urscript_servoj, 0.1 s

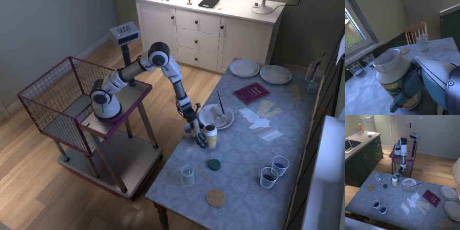R joints -27 50 -1 117 64 -55 54, 893 30 809, 79 16 -59, 20 -98 0, 96, tips 15 -12 123, 21 106 124, 4 106 125, -13 107 122. Camera 1238 -916 2028, -37 60 -71, 88 48 -6
servoj([-0.4700, 0.8810, -0.0220, 2.0400, 1.1216, -0.9605, 0.9406])
rq_move(0)
set_thumb([0.015, -0.012, 0.123])
set_index([0.021, 0.106, 0.124])
set_middle([0.004, 0.106, 0.125])
set_ring([-0.013, 0.107, 0.122])

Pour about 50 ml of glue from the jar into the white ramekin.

servoj([-0.4701, 0.8802, -0.0219, 2.0410, 1.1209, -0.9608, 0.9416])
rq_move(4)
set_thumb([0.015, -0.007, 0.124])
set_index([0.021, 0.101, 0.125])
set_middle([0.004, 0.101, 0.125])
set_ring([-0.013, 0.102, 0.122])
